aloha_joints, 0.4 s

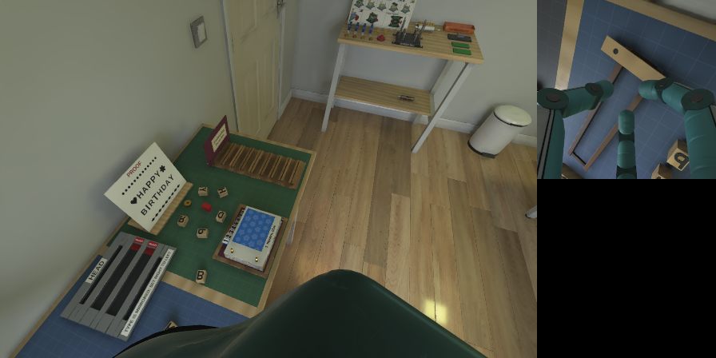R joints -44 37 62 56 -62 116, 415 514 64, -6 44 -90, 12 -89 -44, 31, tips 0 -24 152, 21 12 152, -21 12 152. Torso joints 698. Base. Head -52 52. Camera 77 -58 737, 39 -49 -78, -78 -62 0
[-0.775, 0.654, 1.078, 0.985, -1.076, 2.024, 0.21, 0.000, -0.024, 0.152, 0.021, 0.012, 0.152, -0.021, 0.012, 0.152, 0.698, 0.000, 0.000, 0.000, -0.899, 0.902]

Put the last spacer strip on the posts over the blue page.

[-0.776, 0.672, 1.016, 1.037, -1.046, 1.963, 0.21, 0.000, -0.024, 0.152, 0.020, 0.012, 0.152, -0.021, 0.012, 0.152, 0.698, 0.000, 0.000, 0.000, -0.899, 0.902]
